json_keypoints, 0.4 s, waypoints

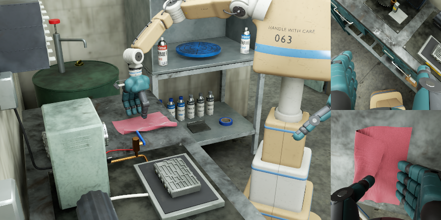R 248 -656 54, 10 13 -99, -59 -79 -16, 56, tips 0 -42 181, 43 40 184, 14 40 184, -14 40 184, -43 40 184. L 594 176 248, 53 -21 -82, -6 -98 21, 156, tips 0 97 180, 43 -93 183, 14 -93 183, -14 -93 183, -43 -93 183. Camera 1656 127 837, -82 -38 -44, -41 91 -2
{"right": {"points": [236.1, -671.3, 172.6, 270.7, -626.1, 60.4, 225.7, -685.9, 48.1], "thumb": [0.0, -42.2, 180.5], "index": [42.7, 39.5, 183.9], "middle": [14.2, 39.5, 183.9], "ring": [-14.2, 39.5, 183.9], "little": [-42.7, 39.5, 183.9]}, "left": {"points": [530.6, 200.9, 346.7, 589.2, 89.9, 266.5, 599.8, 262.2, 229.8], "thumb": [0.0, 96.6, 180.2], "index": [42.7, -93.4, 183.4], "middle": [14.2, -93.4, 183.4], "ring": [-14.2, -93.4, 183.4], "little": [-42.7, -93.4, 183.4]}}

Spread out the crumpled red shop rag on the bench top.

{"right": {"points": [231.6, -667.1, 148.8, 267.6, -623.0, 36.5, 220.5, -681.3, 24.2], "thumb": [0.0, -42.3, 180.4], "index": [42.7, 39.1, 183.9], "middle": [14.2, 39.1, 183.9], "ring": [-14.2, 39.2, 183.6], "little": [-42.7, 39.2, 183.6]}, "left": {"points": [530.6, 200.5, 346.6, 589.2, 89.5, 266.5, 599.8, 261.8, 229.8]}}
